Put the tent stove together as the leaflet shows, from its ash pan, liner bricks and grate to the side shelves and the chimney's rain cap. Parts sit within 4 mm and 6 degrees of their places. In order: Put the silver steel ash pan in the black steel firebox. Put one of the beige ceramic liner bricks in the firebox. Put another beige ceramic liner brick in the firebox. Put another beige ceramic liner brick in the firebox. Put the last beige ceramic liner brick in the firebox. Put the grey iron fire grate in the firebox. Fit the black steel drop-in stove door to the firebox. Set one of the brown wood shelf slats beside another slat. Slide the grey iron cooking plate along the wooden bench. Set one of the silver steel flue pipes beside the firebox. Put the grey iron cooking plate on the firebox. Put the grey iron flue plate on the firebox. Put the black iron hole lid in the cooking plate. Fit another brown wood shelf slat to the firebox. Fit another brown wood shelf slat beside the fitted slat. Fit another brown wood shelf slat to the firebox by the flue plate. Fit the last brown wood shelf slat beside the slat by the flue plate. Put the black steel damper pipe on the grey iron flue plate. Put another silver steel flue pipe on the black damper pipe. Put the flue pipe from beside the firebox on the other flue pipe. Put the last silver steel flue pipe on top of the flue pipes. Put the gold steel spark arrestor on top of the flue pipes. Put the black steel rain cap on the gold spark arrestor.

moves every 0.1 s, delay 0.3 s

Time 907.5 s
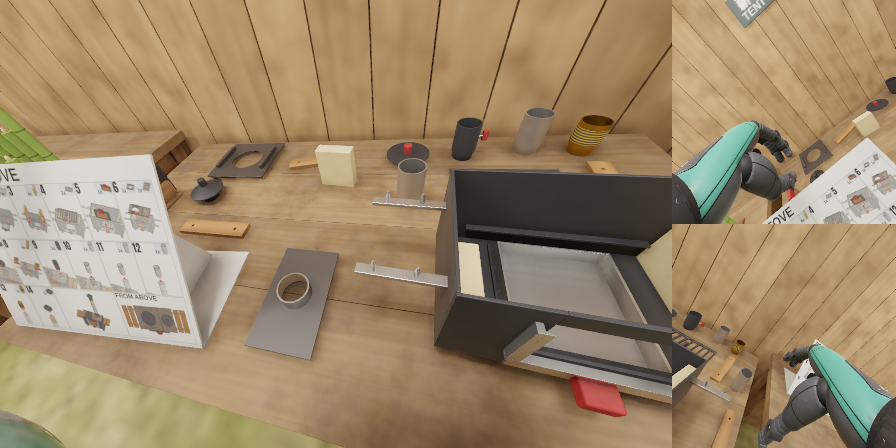C546 R625518263514588545528453584096t516487623i524606624m506606626r490540566l479539559e585506146 L391501310515588544472547416020t515470624i524436625m506435625r490459566l479461560e371552258 E520523

B492469471
B494475477
B495482484
B497488490
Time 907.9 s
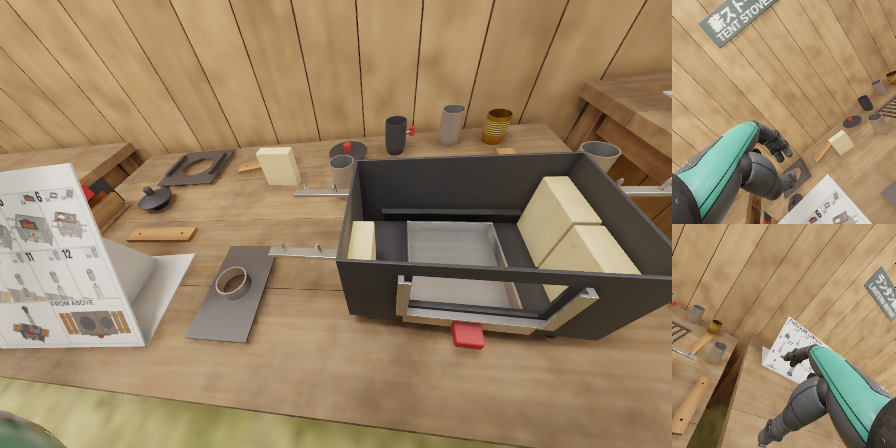C546 R625518263514588545528453584096t516487623i524606624m506606626r490540566l479539559e586506145 L391501310514588544472547416020t515470624i524436625m506435625r490459566l479461560e373552259 E520523

hold
hold
hold
hold
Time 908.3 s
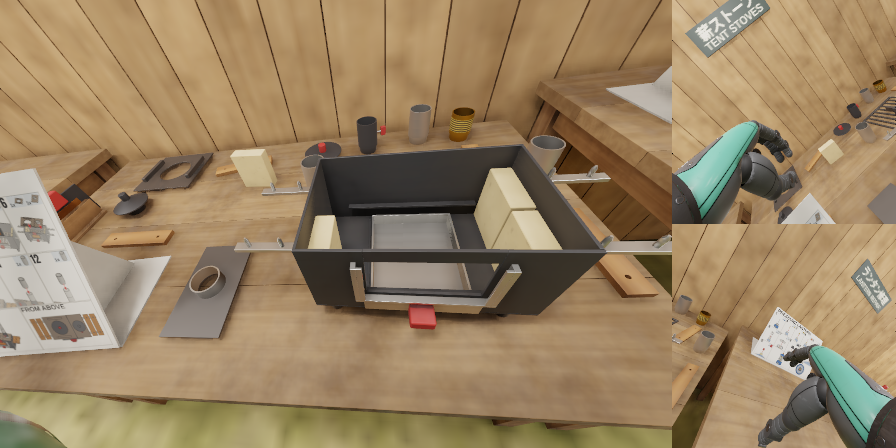C546 R625518263514588545528453584096t516487623i524606624m506606626r490540566l479539559e587506144 L391501310514588544472547416020t515470624i524436625m506435625r490459566l479461560e374552259 E520523

hold
hold
L500500501
L501500502
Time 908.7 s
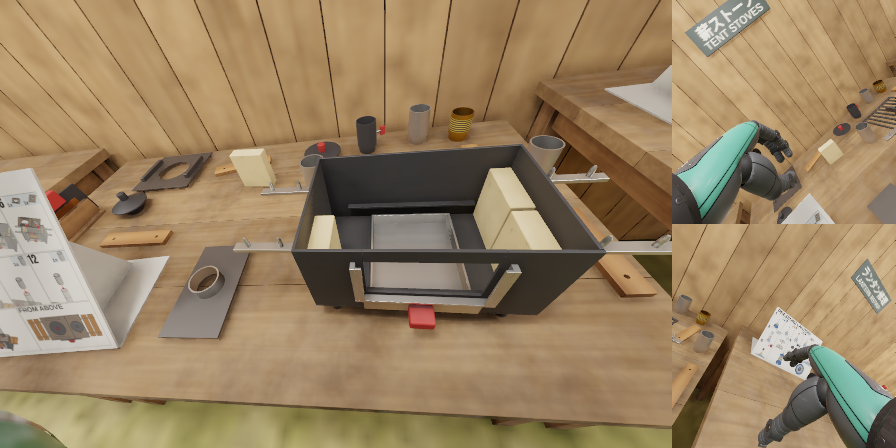C546 R625518263514588545528453584096t516487623i524606624m506606626r490540566l479539559e587506143 L391501310515588544472547416020t515470624i524436625m506435625r490459566l479461560e375552259 E520523

L502500504499501499500
L504500507499502498500e502499505
L505501510498503498500e503499508
L506502512498503498500e504500510
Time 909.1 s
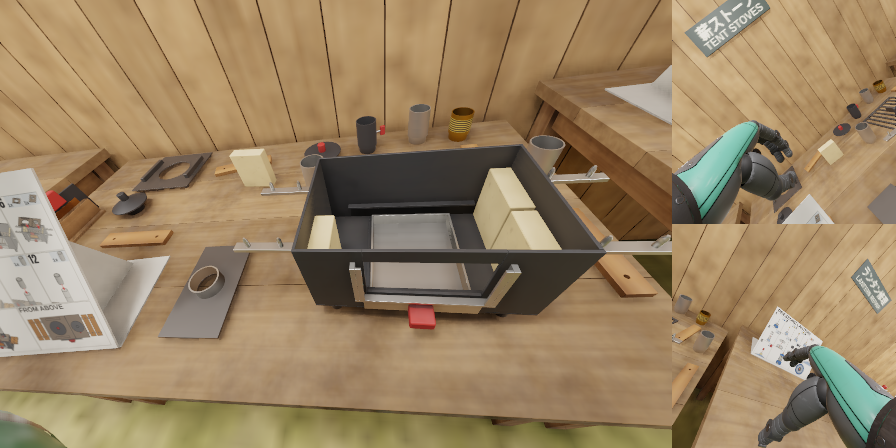C546 R625518263514588545528453584096t516487623i524606624m506606626r490540566l479539559e587506143 L392501310515588544472547416020t515470624i524436625m506435625r490459566l479461560e375552259 E520523

L508501514498504497500e504499510
L510501516498505497500e505498511
L513501518497505497500e505497512
L514501520496505497500e506496513
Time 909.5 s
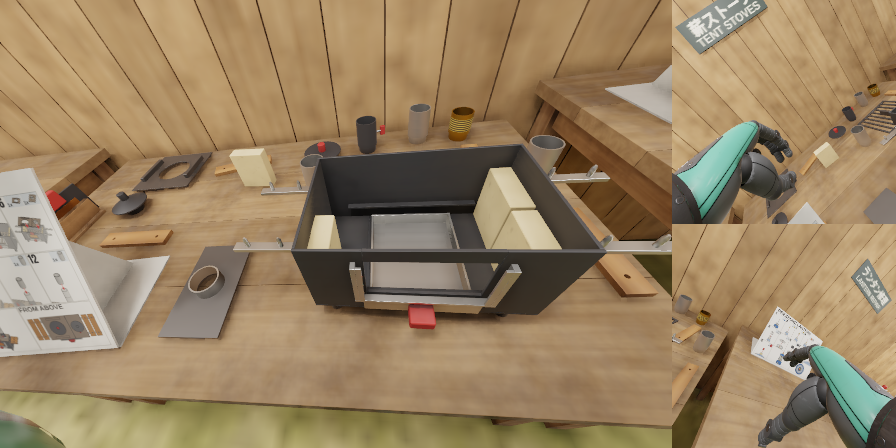C546 R625517263514588545528453584096t516487623i524606624m506606626r490540566l479539559e587506143 L394502314519589541470545416020t515470624i524436625m506435625r490459566l479461560e376552261 E520523

L516501522496505497500e507496515
L518500523496505497500e507494515
L521501524496506498500e508494516
L522500524496506498500e508491516
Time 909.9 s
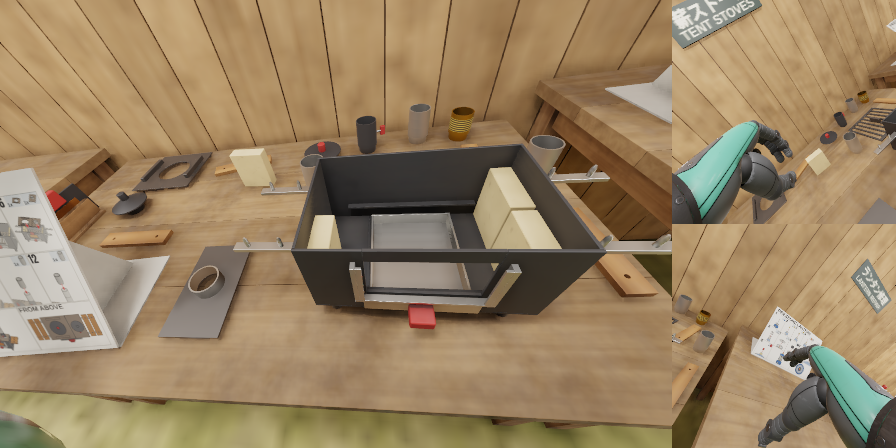C546 R625518263514588545528453584096t516487623i524606624m506606626r490540566l479539559e587506143 L400503322526590534466542416020t515470624i524436625m506435625r490459566l479461560e378551266 E520523

L523499524495505499500e509491517
L525499524495504499500e509489517
L526499524495504500500e509488516
L526499523495504501500e509487515
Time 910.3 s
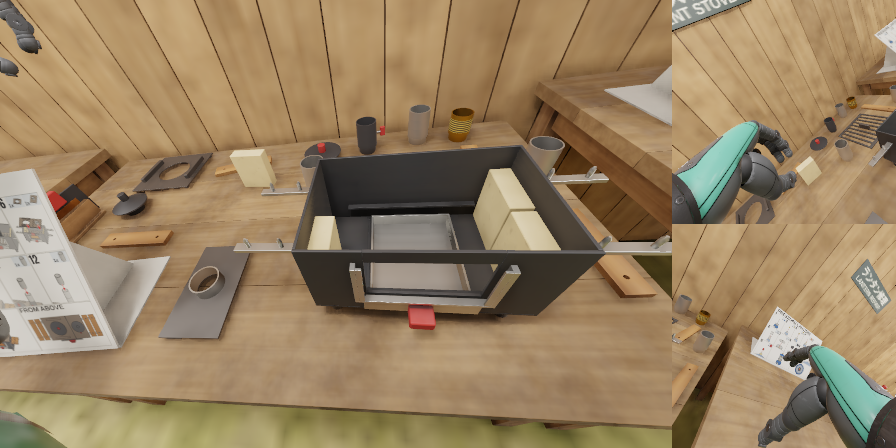C546 R625518263514588545528453584096t516487623i524606624m506606626r490540566l479539559e587506143 L408503332531591526460537416020t515470624i524436625m506435625r490459566l479461560e381548273 E520523

L525499523495503502500
L524499522496502502500
L523500521496501503500e508483511
L521500520496500504500e507483509
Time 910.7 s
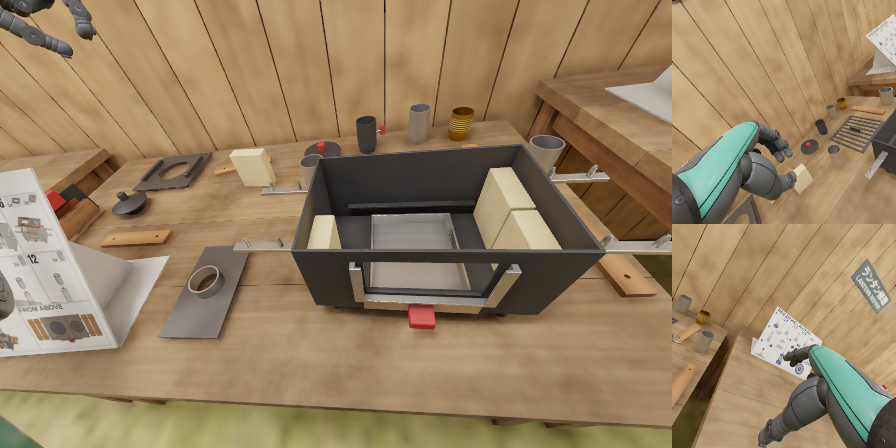C546 R625517263514588545528453584096t516487623i524606624m506606626r490540566l479539559e587506143 L419503341531594517455530416020t515470624i524436625m506435625r490459566l479461560e384542279 E520523

L518499519496498504500e505480507
L515500518496497504500e505480506
L512500518496497505500e504481503
L508499516497496505500e503479502
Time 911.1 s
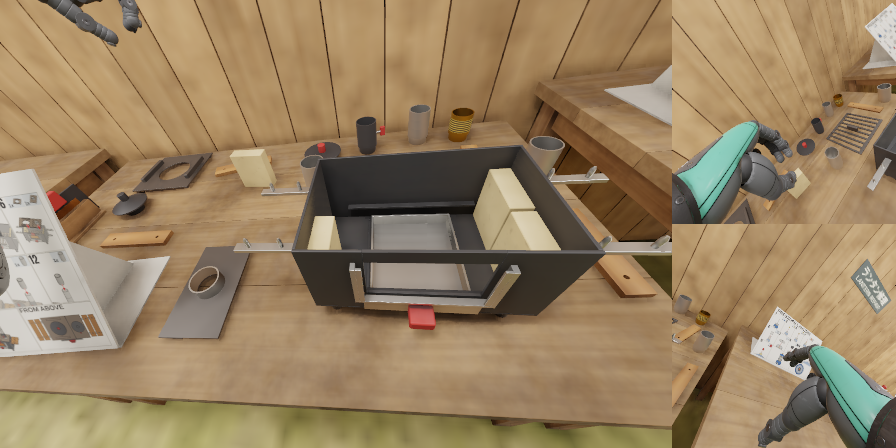C546 R625518263514588545528453584096t516487623i524606624m506606626r490540566l479539559e587506143 L428503349526596510452521415020t515470624i524436625m506435625r490459566l479461560e388534284 E520523

L504500515497495505500e502482500
L500500514498494505500e502483500
L497499514498493506500e502482499
L494499512499493505500e500482498
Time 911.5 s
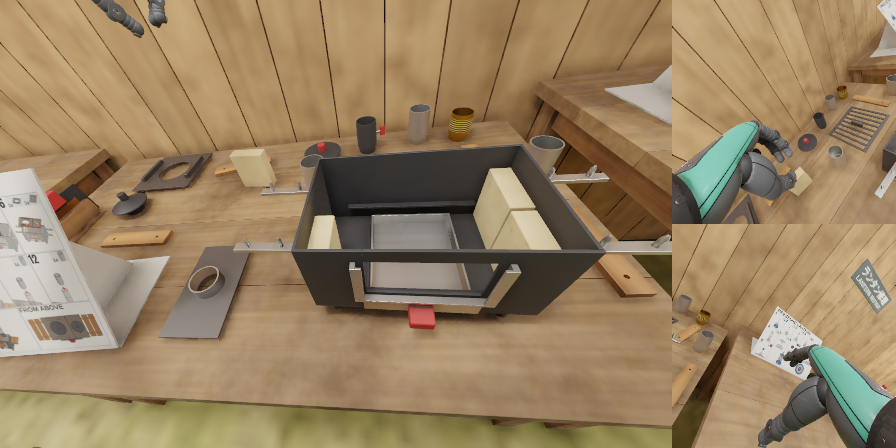C546 R625518263514588545528453584096t516487623i524606624m506606626r490540566l479539559e587506143 L432503356518598505455513411020t515470624i524436625m506435625r490459566l479461560e390526286 E520523

L491498511499493505500e499484497
Re499498499 L489498509499493504500e500485496
L488498508499493504500e501486497
L487499507499493504500e500489496
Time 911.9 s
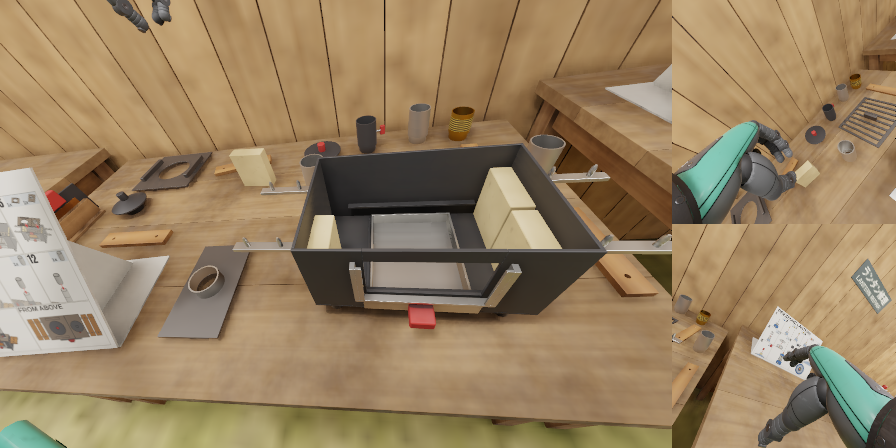C546 R625517263514588545528453584096t516487623i524606624m506606626r490540566l479539559e587506143 L430503361511599503463507407020t515470624i524436625m506435625r490459566l479461560e391518286 E520523

L488498507500494504500e499489495
L488497505500494503500e500490497
L488497503500495502500e499493496
L490499503500496502500e500495498
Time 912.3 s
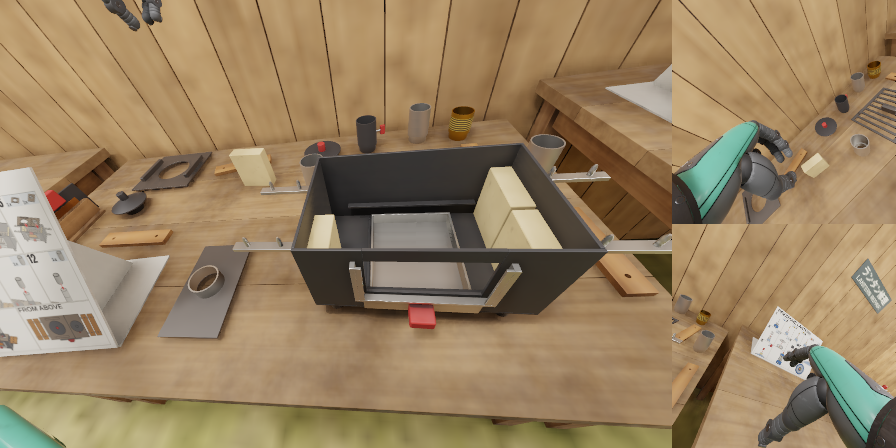C546 R625517263514588545528453584096t516487623i524606624m506606626r490540566l479539559e587505143 L425502365504600502472503404020t515470624i524436625m506435625r490459566l479461560e391513284 E520523

L493498502500497501500e499495497
L495499501500497501500
L497498500
hold
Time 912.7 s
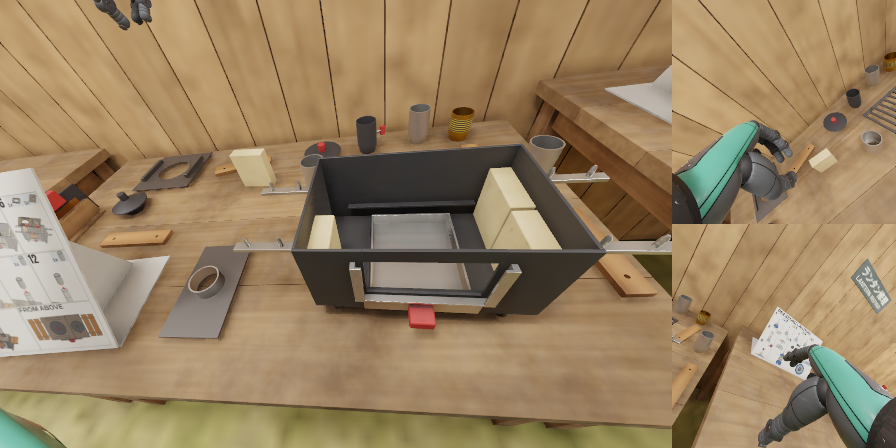C546 R625517263514588545528453584096t516487623i524606624m506606626r490540566l479539559e587505143 L420502366501600502478502402020t515470624i524436625m506435625r490459566l479461560e391509283 E520523

hold
hold
hold
L503512505499500500500t500504500i500496500m500496500
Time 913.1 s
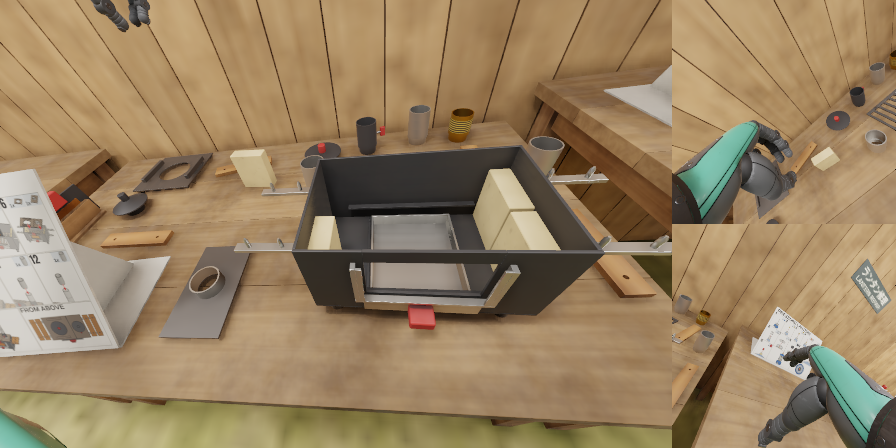C546 R625518263514588545528453584096t516487623i524606624m506606626r490540566l479539559e587505143 L419502367501600502480502402020t515470624i524436625m506435625r490459566l479461560e391509283 E520523

L506526513497500501500t500510500i500490500m500491500
L509539520496499501500t500512500i500487500m500488500
L511545524495499501500t500509500
L513552526495498501500t500505500e508510510
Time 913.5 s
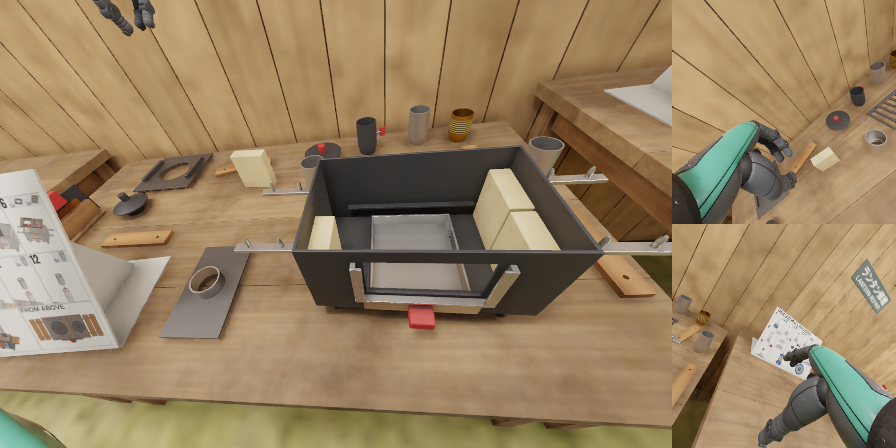C546 R625518263514588545528453584096t516487623i524606624m506606626r490540566l479539559e587506143 L420505368500600501480501402024t515473624i524434625m506433625r490459566l479461560e391510283 E520523

L514557528495498501500e511510512
L513559528495498501500e513511514
L513559527494499501500
L511554524495499501500
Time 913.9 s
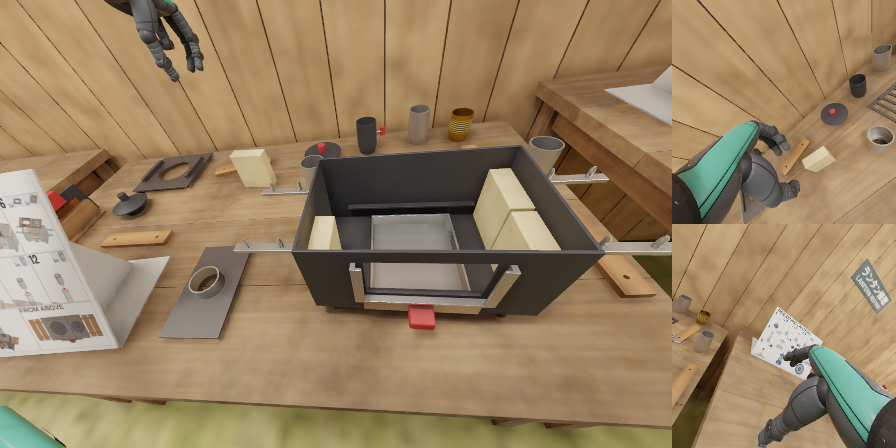C546 R625518263514588545528453584096t516487623i524606624m506606626r490540566l479539559e587505143 L425524378499600494482494402045t515483624i524423625m506423625r490459566l479461560e394514287 E520523

L510548520496499500500
L507541514497499500500
L504534509498499500500
L501520504
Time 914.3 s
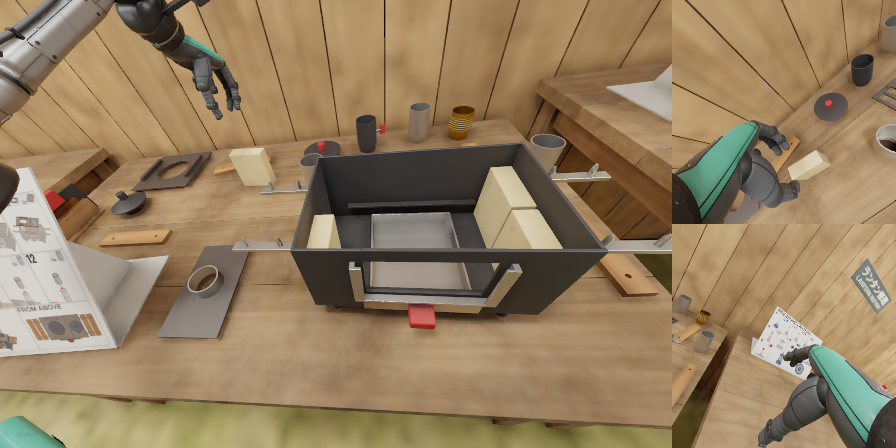C546 R625517263514588545528453584096t516487623i524606624m506606626r490540566l479539559e587505143 L429547388497599485484485402046t515484624i524422625m506423625r490459566l479461560e400518293 E520523

L500507501
hold
hold
L499508500
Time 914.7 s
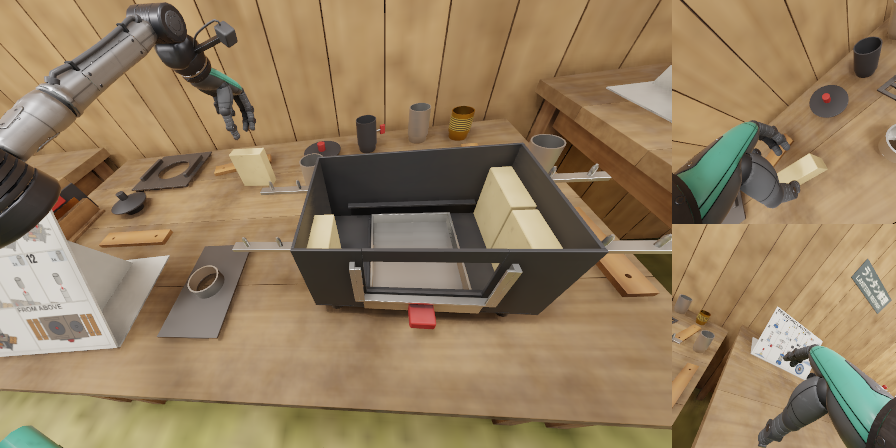C546 R625517263514588545528453584096t516487623i524606624m506606626r490540566l479539559e587505143 L431559391498598483485482403046t515484624i524422625m506423625r490459566l479461560e404522296 E520523

L497517500500501501500
L496524499
L497524500500502500500
L499524500e497506498
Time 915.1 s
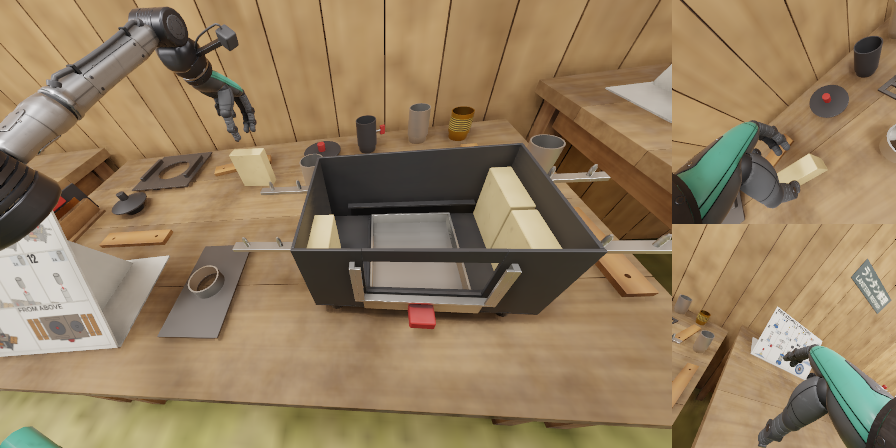C546 R625517263514588545528453584096t516487623i524606624m506606626r490540566l479539559e587505143 L431561391497599483485483403046t515484624i524422625m506423625r490459566l479461560e404523296 E520523

L500520500
L500515499
L500511499
hold
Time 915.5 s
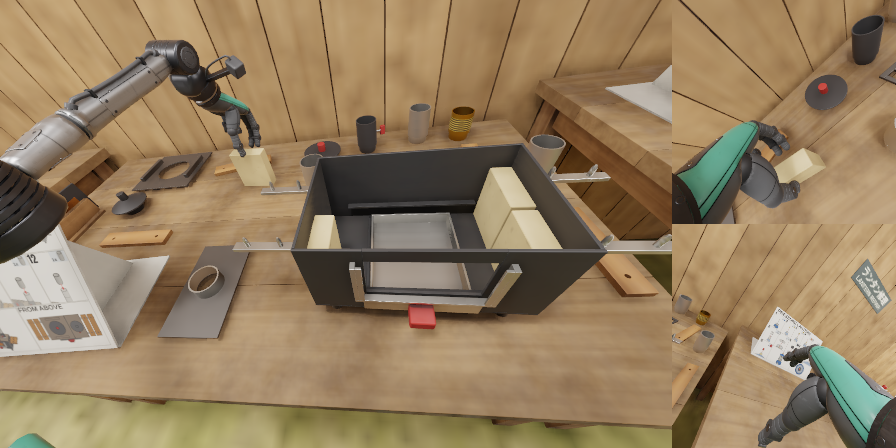C546 R625517263514588545528453584096t516487623i524606624m506606626r490540566l479539559e587506143 L430571391496598483483482403046t515484624i524422625m506423625r490459566l479461560e403527295 E520523

L500501500
hold
hold
Lt500496500i500502500m500502500
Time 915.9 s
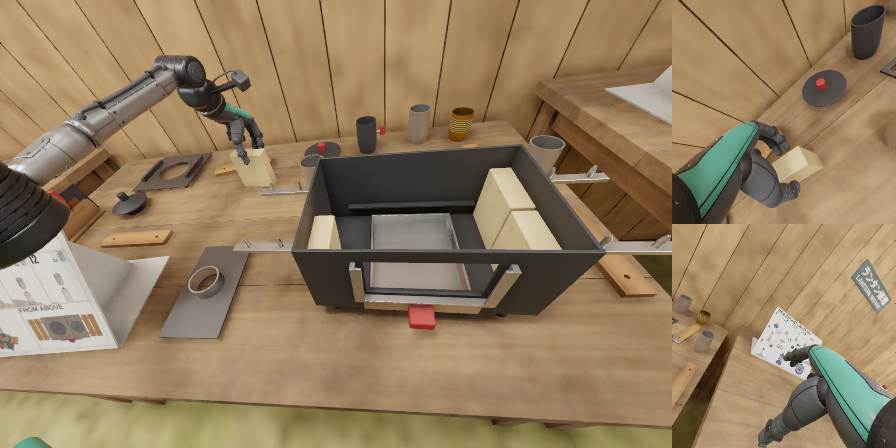C546 R625518263514588545528453584096t516487623i524606624m506606626r490540566l479539559e587505143 L430575391497598483483483403046t515484624i524422625m506423625r490459566l479461560e402528295 E520523

Lt500494500i500504500m500504500
Li500504500m500504500
Lt500496500i500505500m500504500
Lt500496500i500504500m500504500
Li500504500m500504500
Lt500496500i500504500m500504500
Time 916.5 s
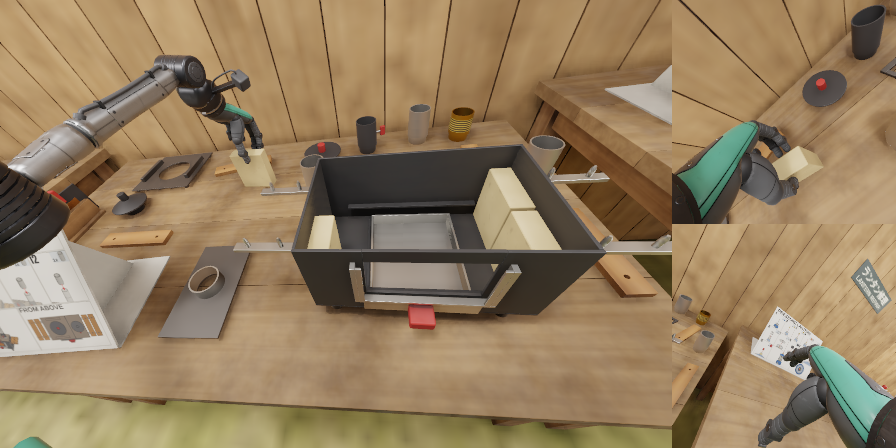C546 R625518263514588545528453584096t516487623i524606624m506606626r490540566l479539559e587505143 L430575391497598483483483403037t515478624i524426625m506427625r490459566l479461560e402528295 E520523

Lt500496500i500504500m500504500
Lt500501500i500504500m500504500
Lt500494499i499502500m500502500r500500499
Lt502478494i498508498m500508497r500500497l500500498
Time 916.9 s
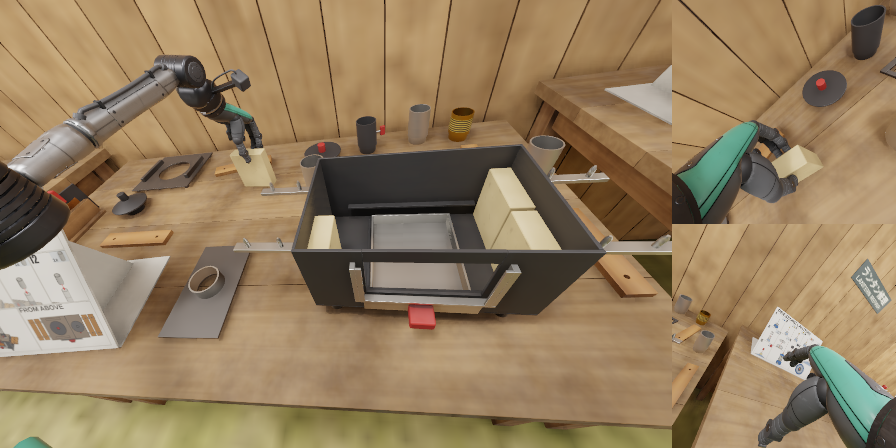C546 R625518263514588545528453584096t516487623i524606624m506606626r490540566l479539559e587505143 L430575391497598483483483403029t515475624i524431625m506431625r490459566l479461560e402528295 E520523

Lt504464486i498514495m500514494
Lt504462483i498518494m499517492r500500497l501500497
Lt504463483i498520493m499519491r500500497
Lt504464484r500500497l501499497
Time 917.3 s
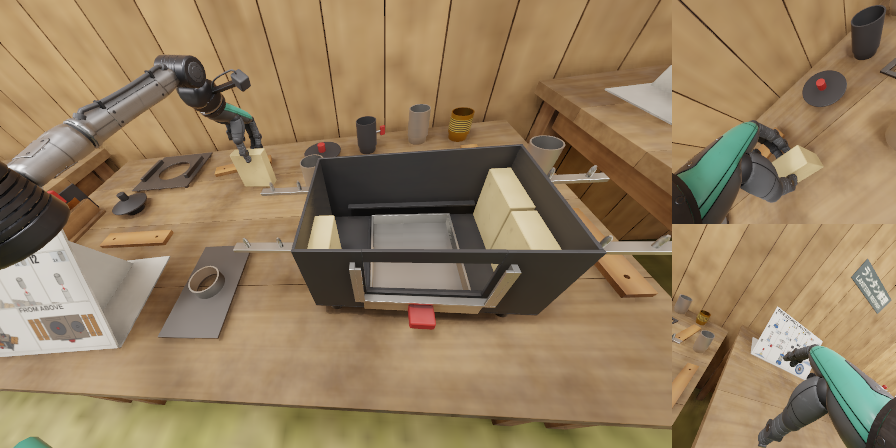C546 R625518263514588545528453584096t516487623i524606624m506606626r490540566l479539559e587505143 L430575391497598483483483403026t515473624i523433625m506433625r490459565l479461559e402528295 E520523

Lr500500497
Lr500500497l500500498
Ll500500498
L500499500r500499497l500500498
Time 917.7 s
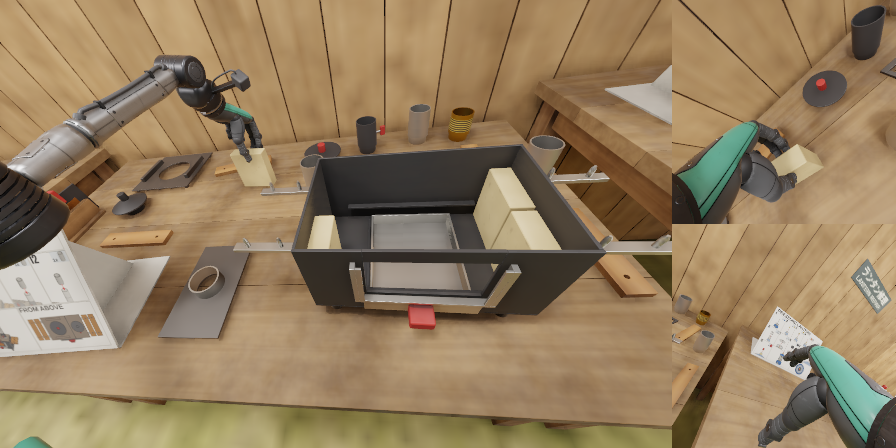C546 R625518263514588545528453584096t516487623i524606624m506606626r490540566l479539559e587505143 L430575391497599483483483403024t515472624i524433625m506433625r490459561l479460555e402528295 E520523

L500496500
L500492500l500499498
L500485500r499499498
L500479499
L502472497500502500500
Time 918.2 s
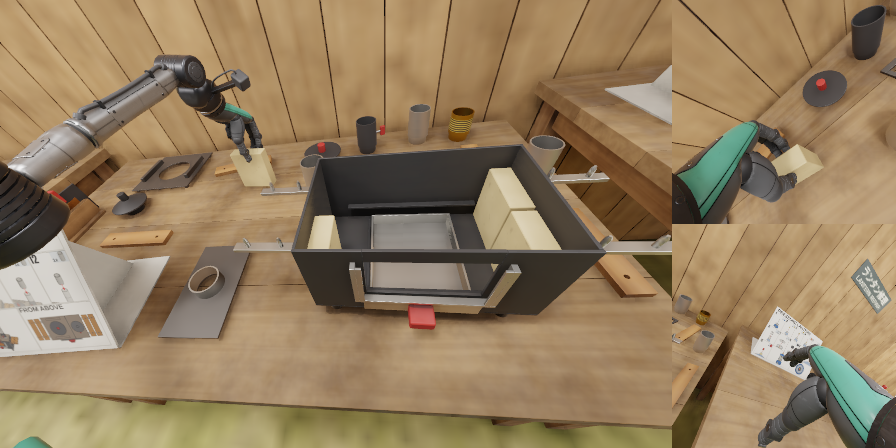C546 R625518263514588545528453584096t516487623i524606624m506606626r490540566l479539559e587505143 L430575391497598483483482403024t515472624i524433625m506433625r490459558l479460553e402528295 E520523

L505468495499506501500r500499499l500499500
L511463488498511501500
L518459480498515501500
L526458471498519501500e495485494
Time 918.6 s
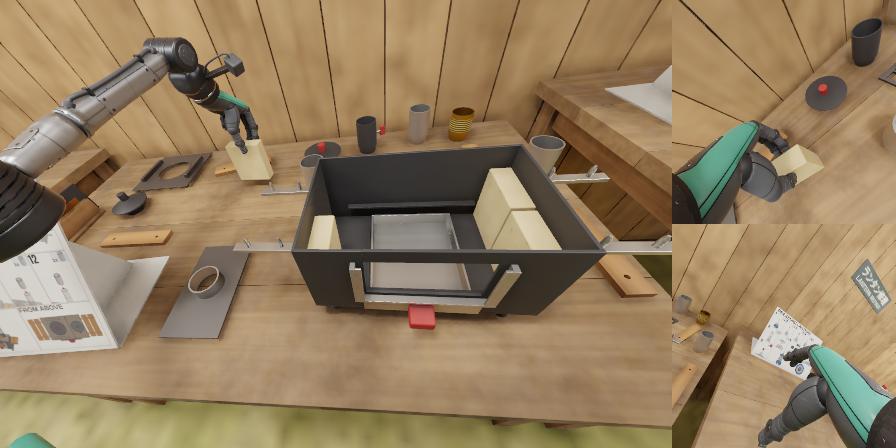C546 R625518263514588545528453584096t516487623i524606624m506606626r490540566l479539559e587505143 L430567391497598483482483403024t515472624i524433625m506433625r490458556l478459551e402526295 E520523

L533460463498523501500
L537464458497525502500
L539468455496527502500
L541470454496527503500
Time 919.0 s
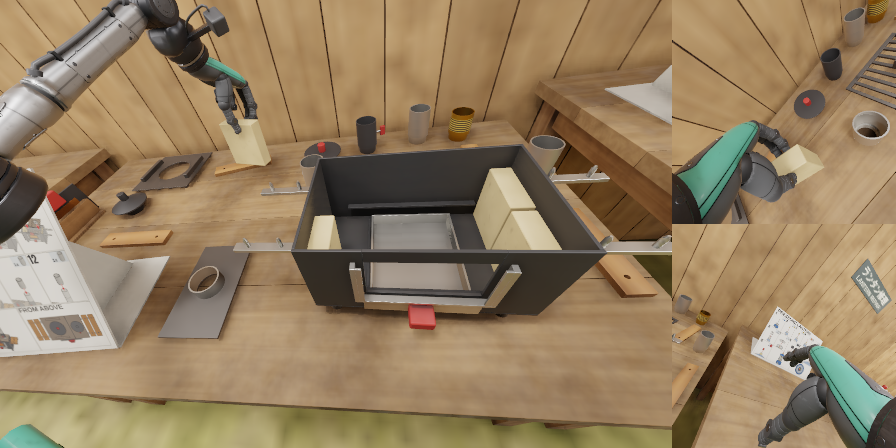C546 R625518263514588545528453584096t516487623i524606624m506606626r490540566l479539559e587505143 L437552383492598482464480409024t515472624i524433625m506433625r490457556l478458551e402521295 E520523

L542471454497527503500e506489501
L542471454498527503500e509486502
L541471453497528503500
L541470453497528503500
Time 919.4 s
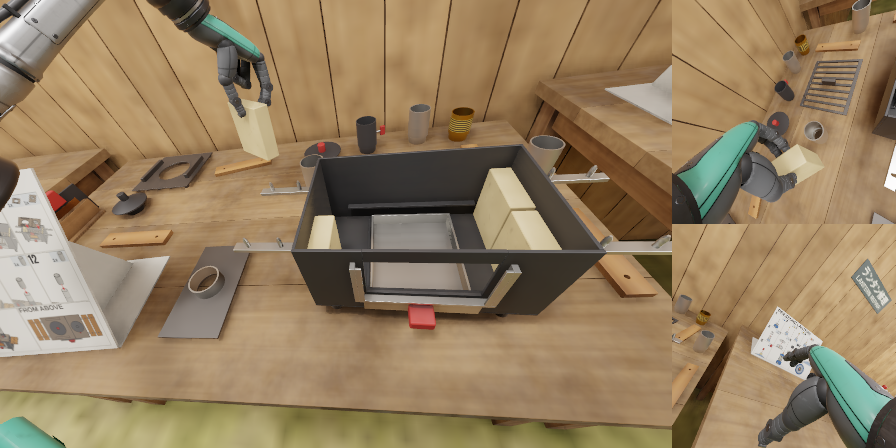C546 R625518263514588545528453584096t516487623i524606624m506606626r490540566l479539559e587505143 L452538366482597483434475429024t515472624i524433625m506433625r490457556l478458551e401517294 E520523

L541471453498528503500
L542473453498527503500
L541477453499527504500e526484506
L538488456499525504500e523488505
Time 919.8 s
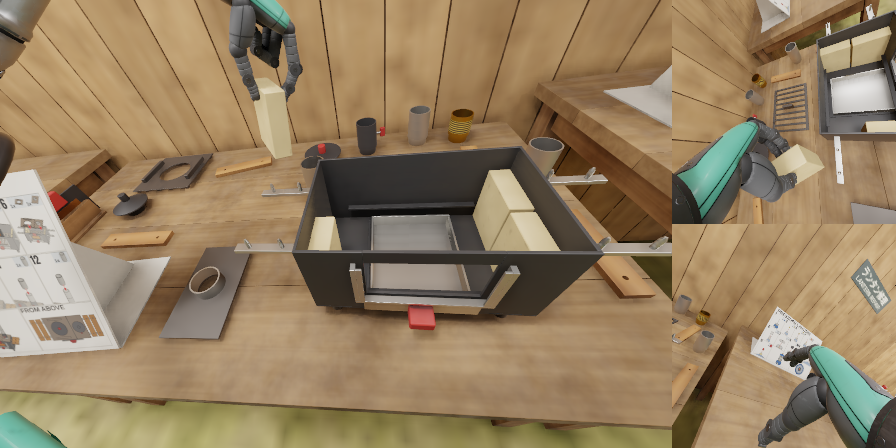C546 R625518263514588545528453584096t516487623i524606624m506606626r490540566l479539559e587505143 L468527348472595489414470459024t515472624i524433625m506433625r490457556l478458551e406512295 E520523

L533500461499522503500e518495505
L523516474499516502500e509505505
L512523485500511501500e499508503
L504519494e496509501
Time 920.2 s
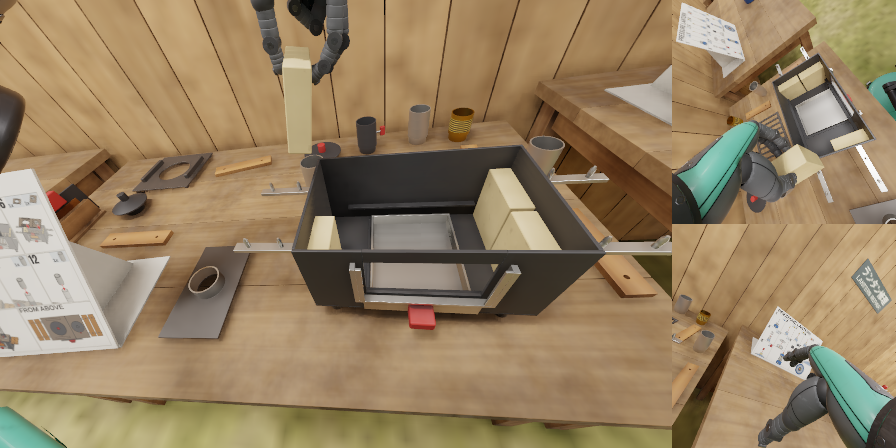C546 R625518263514588545528453584096t516487623i524606624m506606626r490540566l479539559e587505143 L484517330465594500407465494024t515472624i524433625m506433625r490457556l478458551e415506298 E520523

hold
hold
hold
hold
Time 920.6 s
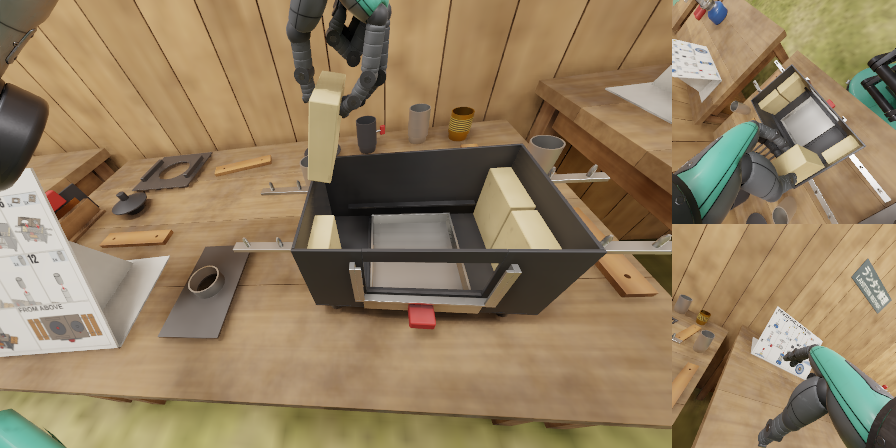C546 R625518263514588544528453584096t516487623i524606624m506606626r490540566l479539559e587505143 L490525322463593506408463510024t515472624i524433625m506433625r490457556l478458551e417509299 E520523

L500502500499500499500
L500504500
L499505500
L499505500500500499500
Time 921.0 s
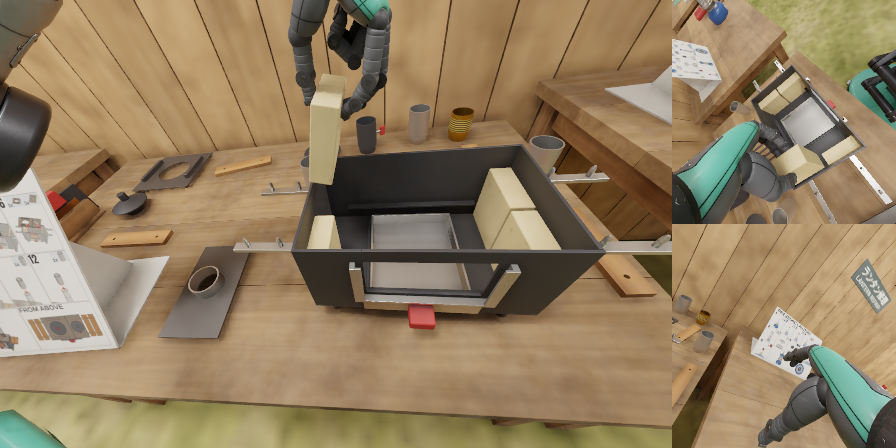C546 R625518263514588545528453584096t516487623i524606624m506606626r490540566l479539559e587505143 L490525322464593506408463510024t515472624i524433625m506433625r490457556l478458551e417509299 E520523

L499505500
L499504500500501498500
L499504500
L499505500500500499500
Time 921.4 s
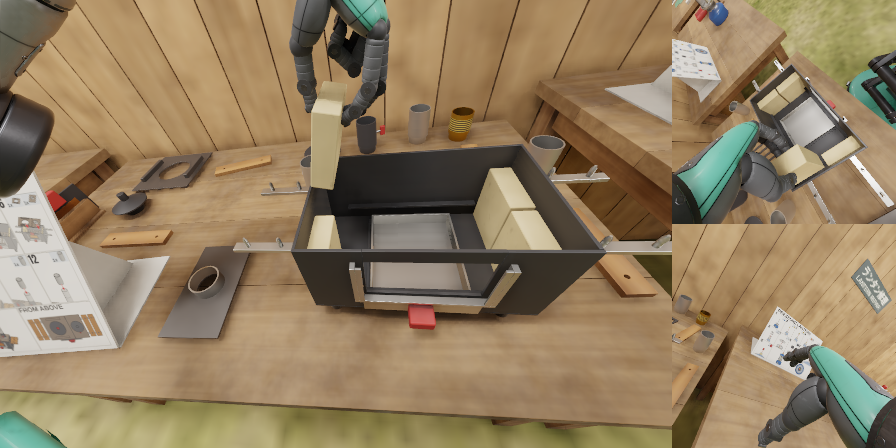C546 R625518263514588545528453584096t516487623i524606624m506606626r490540566l479539559e587505143 L490527322465593505407464511024t515472624i524433625m506433625r490457556l478458551e416510299 E520523

L499505500499500499500
L499505500499500498500
L499505500
L499505500500500499500
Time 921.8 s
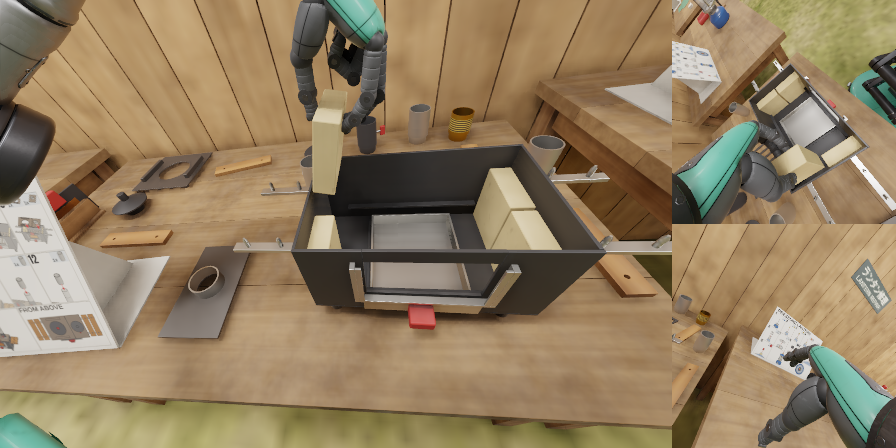C546 R625518263514588545528453584096t516487623i524606624m506606626r490540566l479539559e587505143 L490529322467594505407466511024t515472624i524433625m506433625r490457556l478458551e414512299 E520523

L499505500500500499500
L499504501
L500504502
L500504503
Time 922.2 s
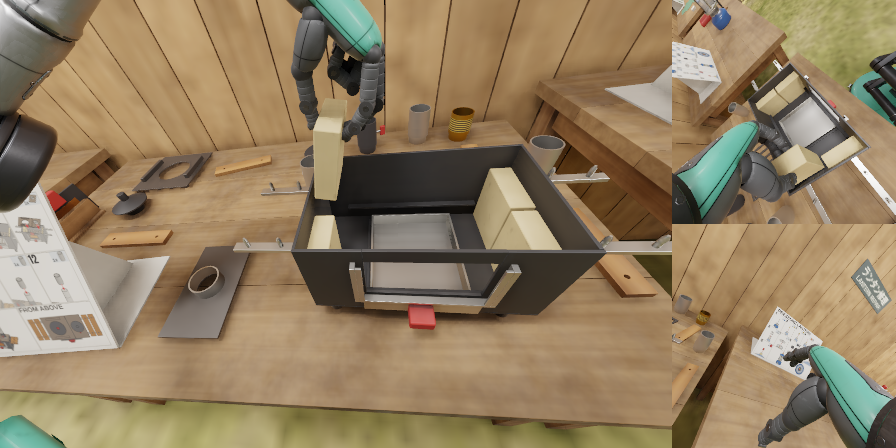C546 R625518263514588545528453584096t516487623i524606624m506606626r490540566l479539559e587505143 L490532323469595504406468512024t515472624i524433625m506433625r490457556l478458551e413514299 E520523

L500504503
L500504503
L500504502
L500505501
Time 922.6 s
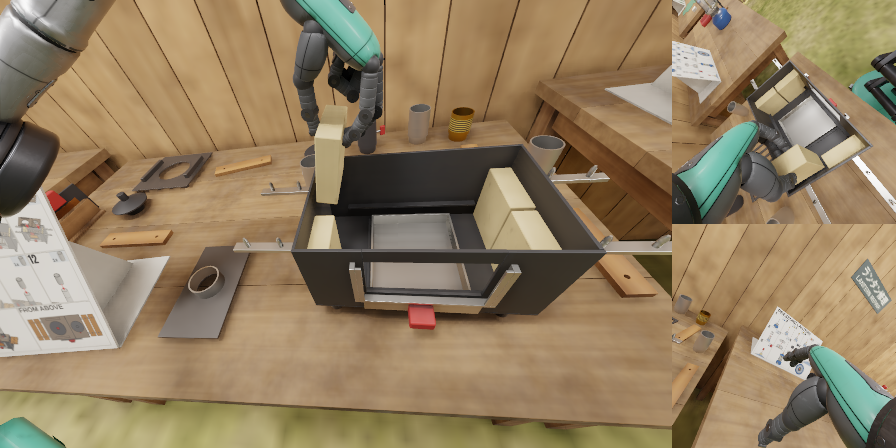C546 R625518263514588545528453584096t516487623i524606624m506606626r490540566l479539559e587505143 L490534323469595504406469512024t515472624i524433625m506433625r490457556l478458551e412515299 E520523

L499505500
L499505499
L499505499
L500505500
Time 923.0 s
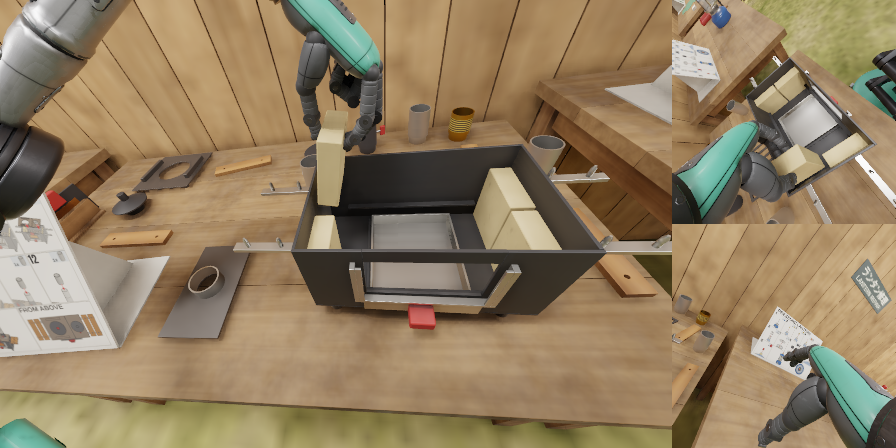C546 R625518263514588545528453584096t516487623i524606624m506606626r490540566l479539559e587505143 L490536324469595504406469512024t515472624i524433625m506433625r490457556l478458551e412516299 E520523

L500505500
L500505500
L500505500
L500505500
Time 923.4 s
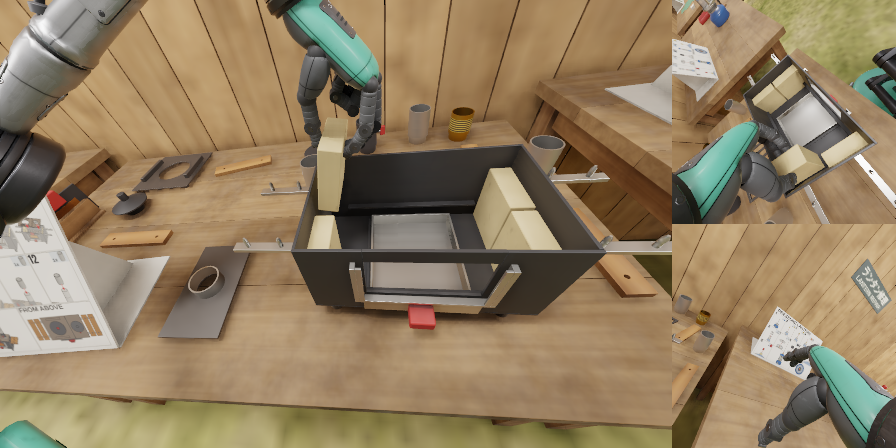C546 R625518263514588545528453584096t516487623i524606624m506606626r490540566l479539559e587505143 L489539324469595504406469512024t515472624i524433625m506433625r490457556l478458551e411517299 E520523

L499504499
L499502499
hold
L500499500
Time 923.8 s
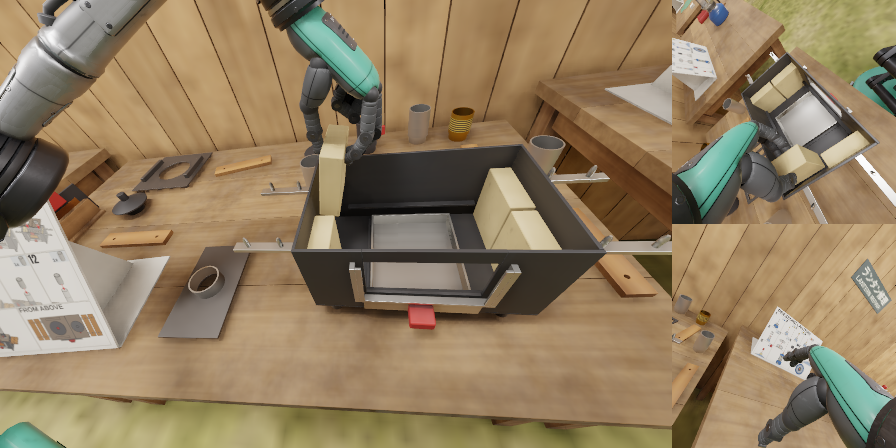C546 R625518263514588545528453584096t516487623i524606624m506606626r490540566l479539559e587505143 L489541324469595504406469512024t515472624i524433625m506433625r490457556l478458551e410518299 E520523

hold
L500504500
L499516501e494504498
L497527501500500499500e491508497
L497528501
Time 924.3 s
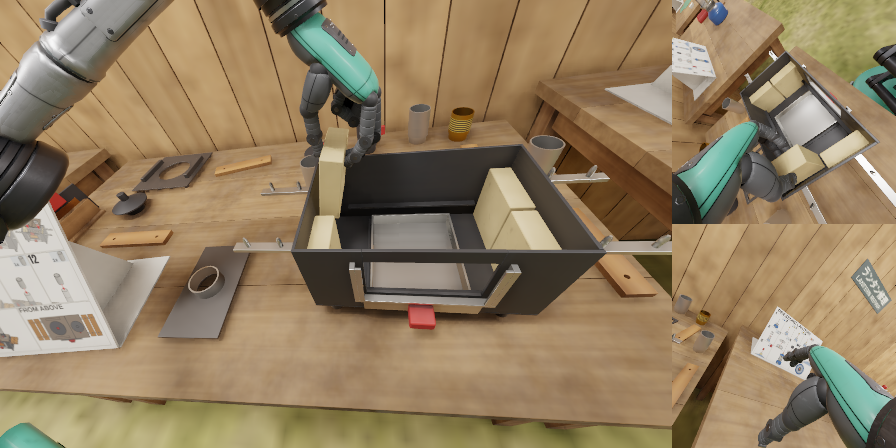C546 R625518263514588545528453584096t516487623i524606624m506606626r490540566l479539559e587505143 L489542324469595504406469512024t515472624i524433625m506433625r490457556l478458551e410519299 E520523

L498525501
L499525501501500500500
L500524502
L500521502
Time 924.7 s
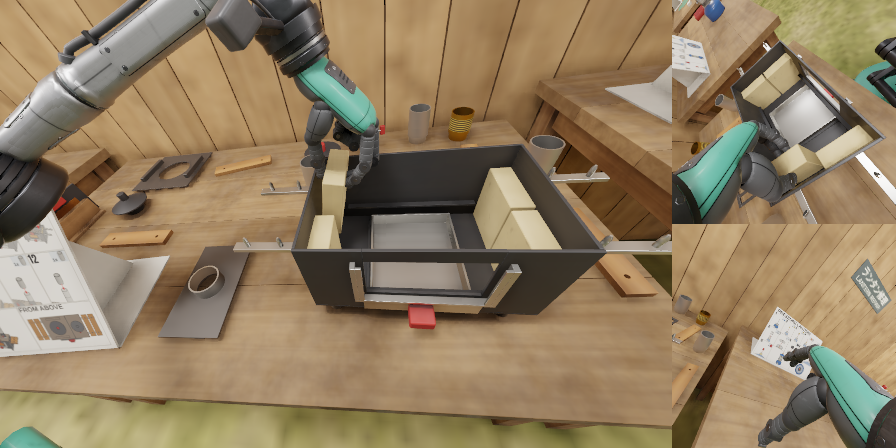C546 R625517263514588545528453584096t516487623i524606624m506606626r490540566l479539559e587505143 L488552325470595504405470512024t516472624i524433625m506433625r490457556l478458551e407522298 E520523

L500515502
L499510502
L500507502
hold
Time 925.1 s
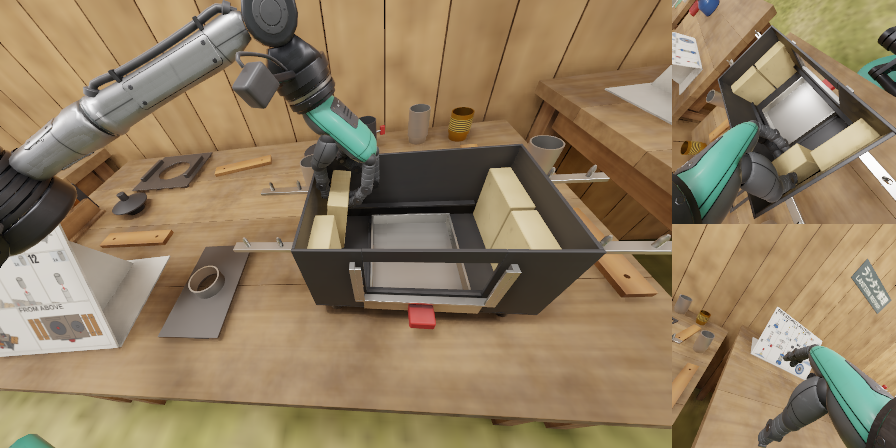C546 R625518263514588545528453584096t516487623i524606624m506606626r490540566l479539559e587505143 L488562325470595504406469512024t516472624i524433625m506433625r490457556l478458551e405526297 E520523

hold
hold
L500500501
hold
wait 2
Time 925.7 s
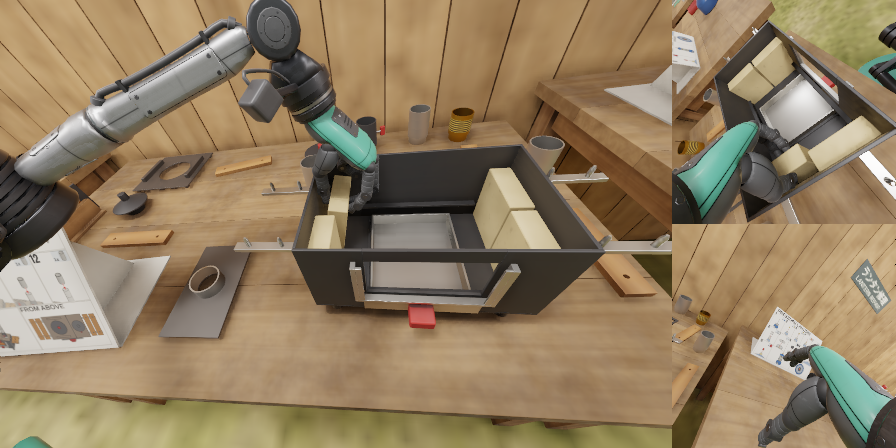C546 R625518263514588545528453584096t516487623i524606624m506606626r490540566l479539559e587505143 L488564325470595504406469512024t516472624i524433625m506433625r490457556l478458551e405527297 E520523

Lt501474491i498514496m499514495
L501502502t500492498i499504499m500504499
Lt500501500i500499500m500499500
L501502503t500501500i500498500m500499500
Lt500501500i500498500m500498500
Lt499501500i500498500m500497500
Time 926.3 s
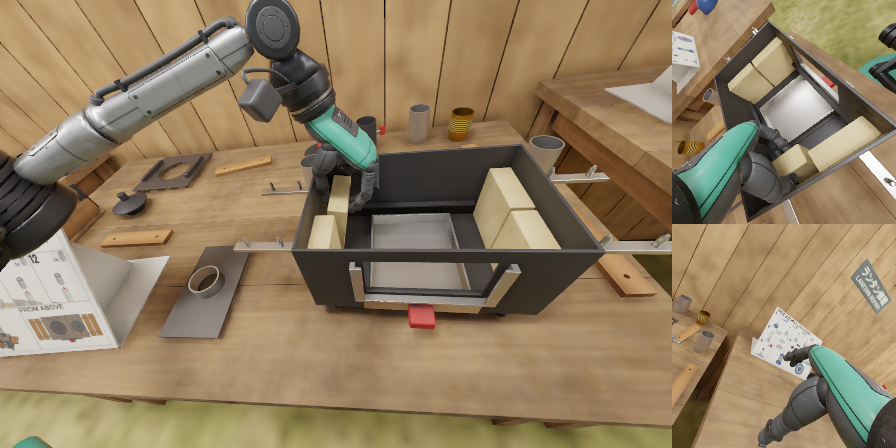C546 R625517263514588545528453584096t516487623i524606624m506606626r490540566l479539559e587505143 L488564325470595504405470512026t516474624i524433625m506433625r490457556l478458551e405527297 E520523

Lt498505500i500496500m500496500r500501502l500501502
Lt498506500i500498500r500501504l500502504
L499501501t497506500r500502507l500502504
Li499500500l500501508
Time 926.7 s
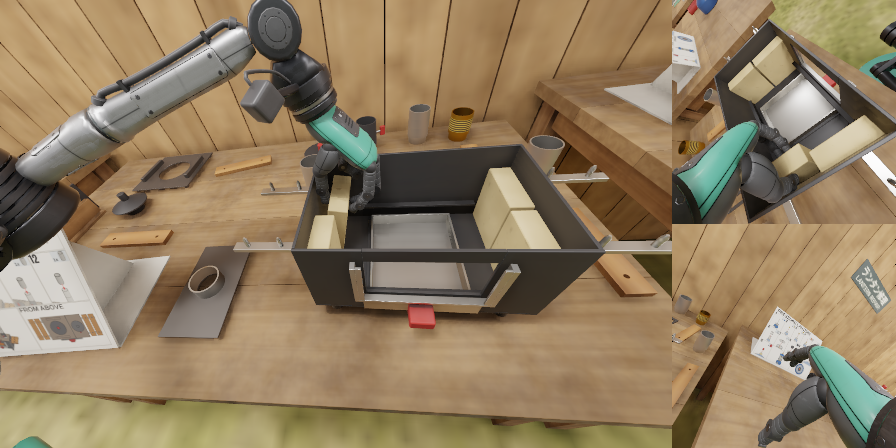C546 R625518263514588545528453584096t516487623i524606624m506606626r490540566l479539559e587505143 L488564325470595505406469512030t517475624i524430625m506430625r490457556l478458551e405527297 E520523

Lt496506500r500500503l500501507
Lr500500502l500500507
Lt496507500r500500502l500500505
Lr500500502
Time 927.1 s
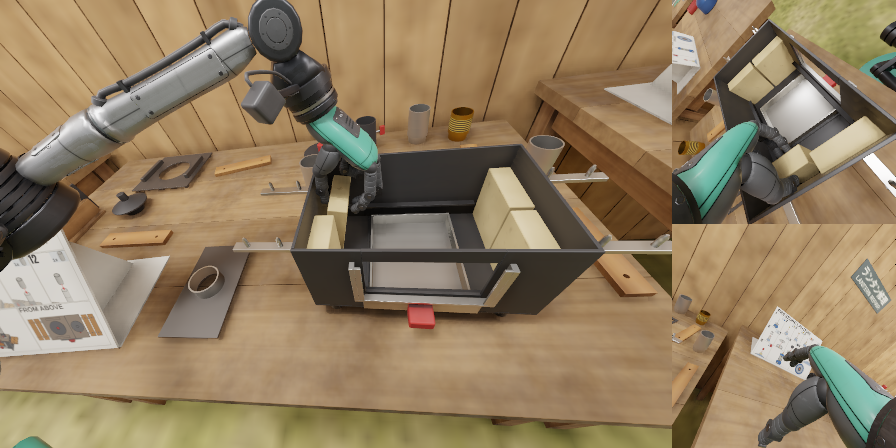C546 R625518263514588545528453584096t516487623i524606624m506606626r490540566l479539559e587505143 L488564325470595505406469512034t517476624i524428625m506428625r490460563l478461558e405527297 E520523

L498499502t496507500r500500502
L498496502t496508500l500499501
L498491502t496508500l500499500
L498485502
